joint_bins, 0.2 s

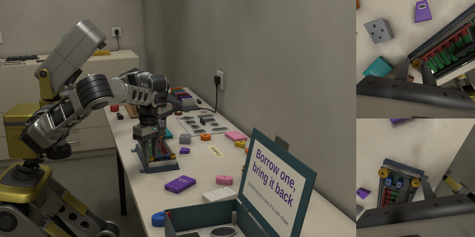R joints 131 28 -122 111 -59 70 110, 385 -99 856, 0 0 -100, -68 -73 0, 30. L joints 98 37 -85 107 100 -98 -146, 407 123 856, 0 0 -100, -60 -80 0, 30. Torso joints 230. Base. Camera 501 -1475 1430, -1 95 -30, 100 0 -3

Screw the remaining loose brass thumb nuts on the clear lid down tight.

133 130 132 125 133 136 125 69 133 128 132 126 134 122 128 71 128 128 128 128
